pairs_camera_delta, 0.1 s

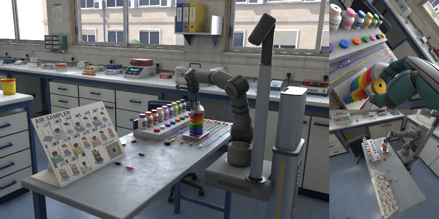R 162 -17 1790, -2 97 23, 33 -21 92, 36, tips 12 15 104, 18 63 105, 3 63 105. Base. Camera 606, 1 -97 -24

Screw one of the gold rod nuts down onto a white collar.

position x=-1 y=+0 z=+0 rotation rx=+0.8 ry=-33.0 rz=-8.0 grip=+3 thumb thumb_x=+0 thumb_y=-1 thumb_z=+0 index index_x=+0 index_y=+1 index_z=+0 middle middle_x=+0 middle_y=+1 middle_z=+0 | base forward=+0 left=+0 turn_left=+0.0
